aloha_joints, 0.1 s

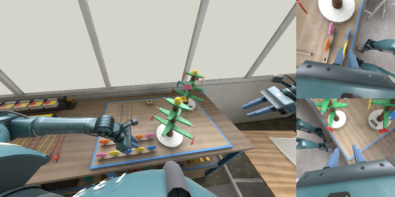R joints 78 63 -71 70 -63 89 -79, 513 -367 285, 4 58 -82, 100 -7 0, 42. L joints 54 62 -85 132 -123 52 4, 332 126 123, 19 -45 -87, -93 -37 -1, 16. Torso joints 479. Base. Camera 112 18 617, 75 16 -64, 21 -98 0
[0.940, 1.084, -1.482, 2.299, -2.143, 0.910, 0.064, 0.15, 1.363, 1.100, -1.245, 1.221, -1.101, 1.555, -1.379, 0.38, 0.479, 0.000, 0.000, 0.000]

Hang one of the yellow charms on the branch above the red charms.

[0.905, 1.111, -1.543, 2.234, -2.163, 0.799, -0.016, 0.15, 1.362, 1.100, -1.246, 1.221, -1.101, 1.553, -1.380, 0.38, 0.480, 0.000, 0.000, 0.000]
